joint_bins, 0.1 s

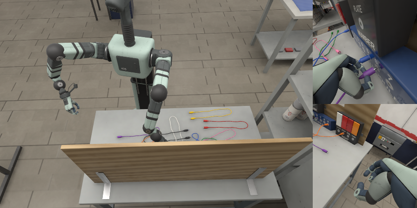R joints 129 18 -44 120 -67 -1 -40, 403 -290 154, -11 41 -91, 97 26 0, 10, tips 14 24 91, 15 55 92, 5 37 63, -9 34 56. L joints 102 8 13 83 50 8 103, 564 361 32, 54 6 -84, 24 -97 9, 1, tips 15 -30 90, 15 -50 91, 5 -38 53, -9 -36 47. Torso joints 828. Base. Camera 1008 412 1247, -57 -16 -81, -23 97 -3

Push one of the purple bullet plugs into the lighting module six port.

128 128 128 128 128 128 128 31 128 128 128 128 128 128 128 128 128 128 128 128 128 128 128 129 128 129 129 0 127 130 130 127 126 130 128 128 128 128 128 128 128 128 128 128
